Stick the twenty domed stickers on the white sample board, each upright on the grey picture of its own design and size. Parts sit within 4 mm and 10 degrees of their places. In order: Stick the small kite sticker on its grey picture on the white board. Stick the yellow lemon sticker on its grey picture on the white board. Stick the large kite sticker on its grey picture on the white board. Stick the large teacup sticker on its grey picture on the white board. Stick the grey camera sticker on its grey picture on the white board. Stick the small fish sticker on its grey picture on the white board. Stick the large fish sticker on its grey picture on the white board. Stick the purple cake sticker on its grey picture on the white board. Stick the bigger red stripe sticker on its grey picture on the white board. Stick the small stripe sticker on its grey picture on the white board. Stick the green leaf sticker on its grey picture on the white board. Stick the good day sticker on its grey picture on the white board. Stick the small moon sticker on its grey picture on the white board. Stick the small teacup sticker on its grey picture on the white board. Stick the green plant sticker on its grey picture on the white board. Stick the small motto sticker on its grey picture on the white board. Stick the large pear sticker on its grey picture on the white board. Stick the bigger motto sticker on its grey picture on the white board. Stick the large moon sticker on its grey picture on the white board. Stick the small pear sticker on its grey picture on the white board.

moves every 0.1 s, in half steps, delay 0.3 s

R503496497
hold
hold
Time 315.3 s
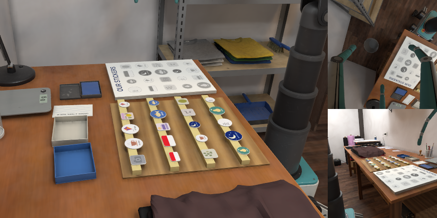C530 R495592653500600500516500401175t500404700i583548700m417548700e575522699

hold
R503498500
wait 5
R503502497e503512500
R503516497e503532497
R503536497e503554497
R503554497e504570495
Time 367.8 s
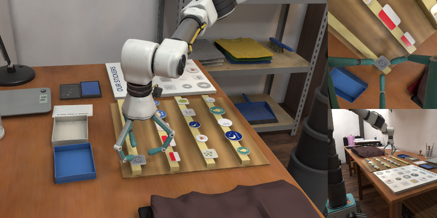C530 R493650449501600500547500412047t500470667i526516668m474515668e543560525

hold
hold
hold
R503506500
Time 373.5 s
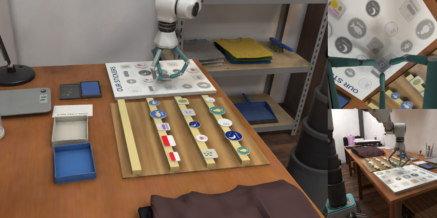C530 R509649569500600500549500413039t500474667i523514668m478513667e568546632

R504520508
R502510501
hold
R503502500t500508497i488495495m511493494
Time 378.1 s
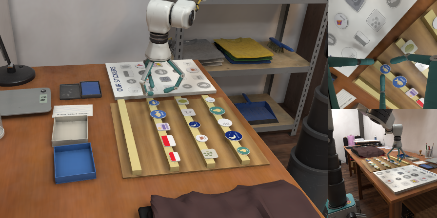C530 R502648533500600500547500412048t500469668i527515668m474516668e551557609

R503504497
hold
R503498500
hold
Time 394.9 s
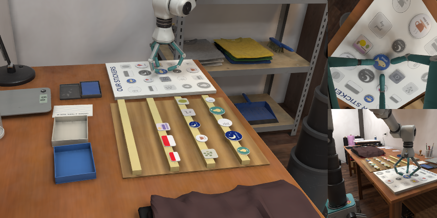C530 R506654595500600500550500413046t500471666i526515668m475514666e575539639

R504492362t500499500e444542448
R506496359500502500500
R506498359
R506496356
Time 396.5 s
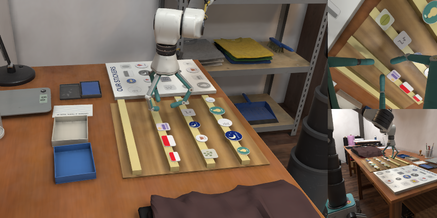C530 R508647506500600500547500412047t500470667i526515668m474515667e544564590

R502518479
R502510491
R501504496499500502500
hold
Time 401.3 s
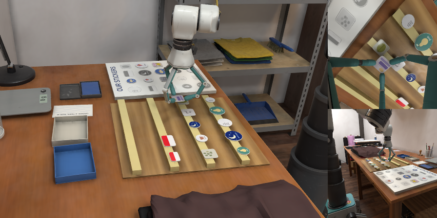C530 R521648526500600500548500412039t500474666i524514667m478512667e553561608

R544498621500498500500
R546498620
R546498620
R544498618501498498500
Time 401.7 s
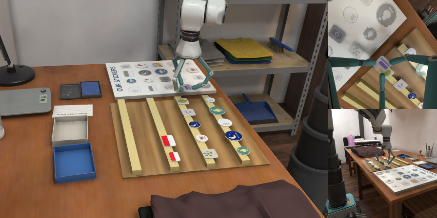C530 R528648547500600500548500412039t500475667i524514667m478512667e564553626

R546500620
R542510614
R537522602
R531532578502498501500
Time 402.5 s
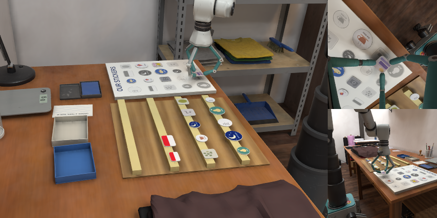C530 R541652584500600500550500413039t500475667i524514667m478512667e586530646

hold
R503504500
hold
hold
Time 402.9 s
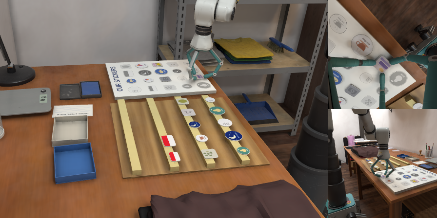C530 R542657587500600500550500413039t500475667i524514667m478512667e587531647

Rt500508497i488493495m510495496
Rt500503499i496497499m504498499
Rt500499500i500500501m499500500
Rt500498500i501501500m499501500
Rt500497500i502501500m498501500
Rt500497500i503502503m497502500
Rt500498500
Rt500498500i503502504
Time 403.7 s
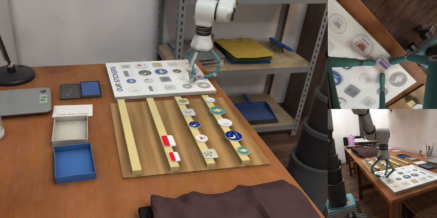C530 R542657587500600500550500413040t500474666i524514668m478513667e587531647

Rt500499500i503502504
Ri504502504
Ri504502505
hold
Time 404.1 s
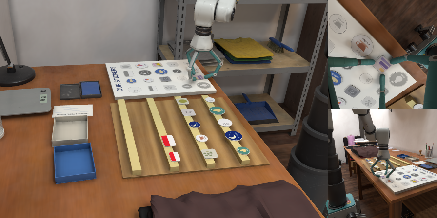C530 R542657587500600500550500413046t500470667i526515668m475515667e587531646

Ri504503505
Ri505503505
hold
R503500500
R504494498i506504505
R504490498
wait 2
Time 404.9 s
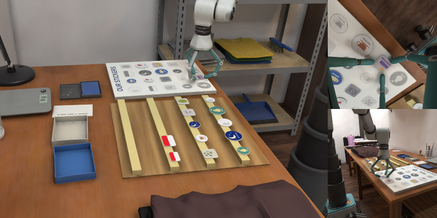C530 R542656587500600500550500413046t500470667i526515670m475515667e587531647

Ri502501500
hold
Ri500500499
Ri499499499
Ri497498498
Ri496498495m499500500
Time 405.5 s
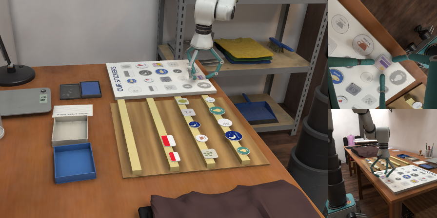C530 R542656587500600500550500413050t500470667i531518673m475515667e587530647

Rt500499501
R501496498i498499497m499501501
R501490498
R500482494
R499468483500502500500
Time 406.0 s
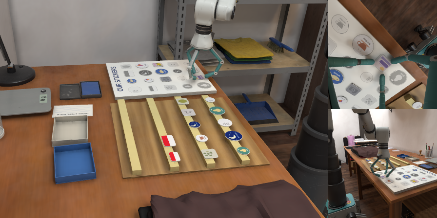C530 R542656587500600500550500413047t500470667i527516668m474514667e587530647

R494460466500506500500
R486458442500508500500
R480466415500510500500
R474476392500510500500
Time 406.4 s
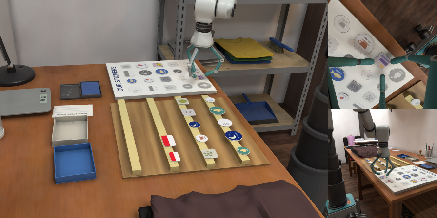C530 R542652586500600500550500413048t500469667i526516668m474515668e588529647

R468486376500510500500e432572450
R469494369500510500500e424574438
R466496367500508500500
R467498368500508500500
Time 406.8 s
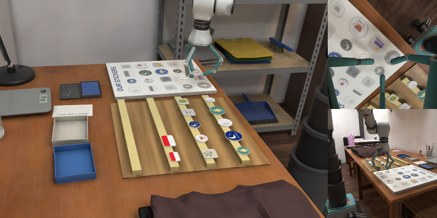C530 R538647572500600500545500410048t500469667i526516668m474515668e582535644

R466496367499510502500
R466496367499510502500
R469498366500510500500
R469498366500508500500
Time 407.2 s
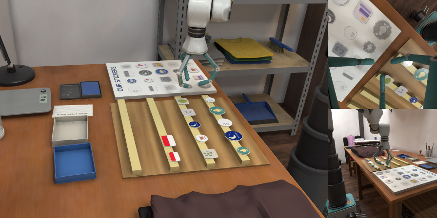C530 R532647549500600500540500408048t500469667i526516668m474515668e569548632

R469498366502508501500
R467496368500510503500
R467496368499510502500
R467496368499510502500
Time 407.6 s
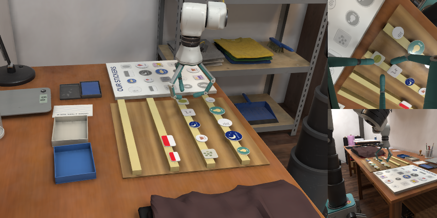C530 R526647527501600500535500406048t500469667i526516668m474515668e557560614

R466498367500508500500e457520377
R467500365500508500500e461514376
R467500368499510502500
R473508383499510502500
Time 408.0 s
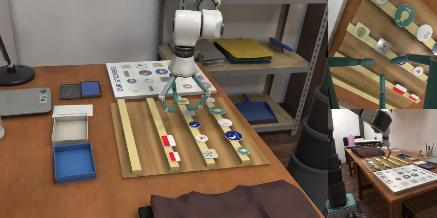C530 R521647507500600500530500405048t500469667i526516668m474515668e548567594

R477514403499510502500
R484520432
R490522455
R497518479
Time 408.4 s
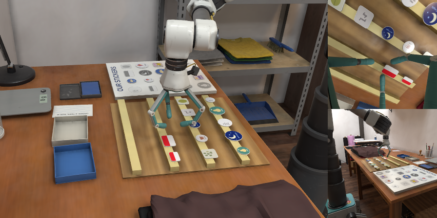C530 R515648483501600500524500403048t500469667i526516668m474515668e543569572

R499512492
hold
R501500498
hold
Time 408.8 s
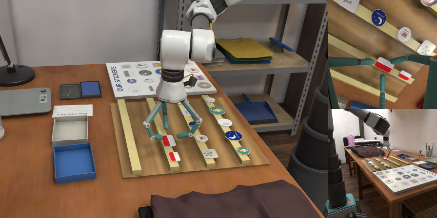C530 R513652475500600500522500402048t500469667i526516668m474515668e542571562

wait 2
R501506498
R500514500
R500518500
R503516500
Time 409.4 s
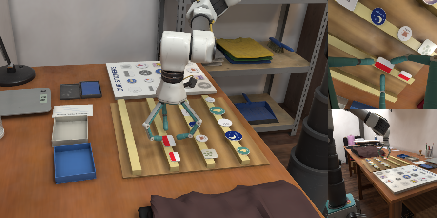C530 R513652475500600500522500402048t500469667i526516668m474515668e543571562

hold
hold
hold
hold
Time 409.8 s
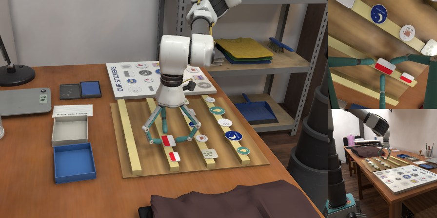C530 R513655475500600500522500402048t500469667i526516668m474515668e543572562

hold
Rt500505500i496497500m504497500
R501500498
Rt500505500i496497500m504497500
Rt500501500i499500499m501500499
Rt500502499i496498498m503498498
Rt500504498i494497497m505497497
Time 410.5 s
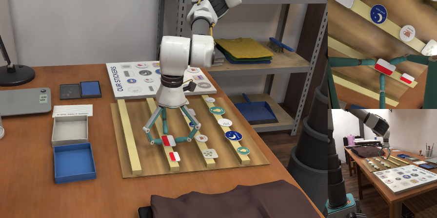C530 R513655475500600500522500402041t500473667i523513668m477513668e543572561

hold
hold
Rm505498499
hold
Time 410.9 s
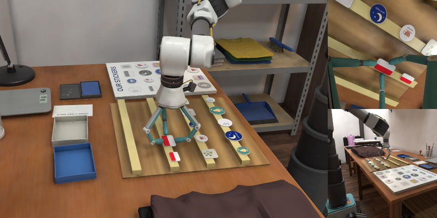C530 R513656475500600500522500402036t500477666i523512667m478512667e543572561

hold
Rm505498498
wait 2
R502492501
R502486501
R503474500
R503466497t500499501i496499499m504500499
R503472497
R501482498t500498501i496500499m503500499
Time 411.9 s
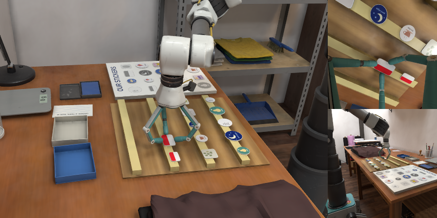C530 R513655476500600500522500402035t500478665i523511667m478511667e543572562

hold
hold
hold
R495490519t500501500
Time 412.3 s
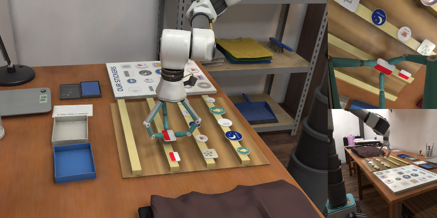C530 R513651475500600500522500402036t500477666i523511667m478511667e542571562

R488482542m504499499
R484482557t500502499i495498498m505499498
R489488541t500499500i496499499m503500499
Rt500499500
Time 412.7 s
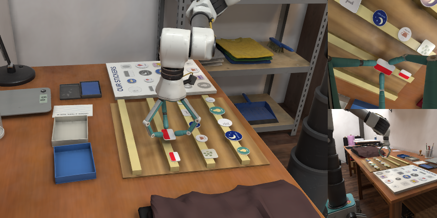C530 R512650477500600500522500402036t500477666i522512667m478511667e542571563

Ri497500499
R501498498
R500498506t500501500i496499499m504499499
R491496529i495499498m505499498
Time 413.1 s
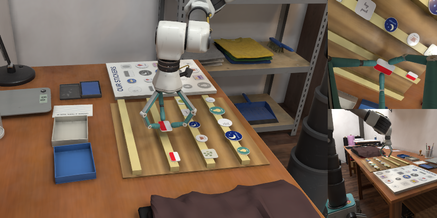C530 R510648483500600499522499402036t500477666i522511667m478511667e542569569

R481494560t500502499
R470494595500498500500i494498497m506498498
R463496615i495499498m505499498
R459498630
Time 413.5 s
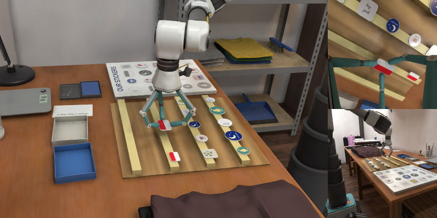C530 R509648486500600500522500402035t500478666i522511667m478511667e542569570

R457498631502498501500t500499501i496500499m504500499
R458498634
R457496631
R457496631500498500500t500501499i495499498m505499498
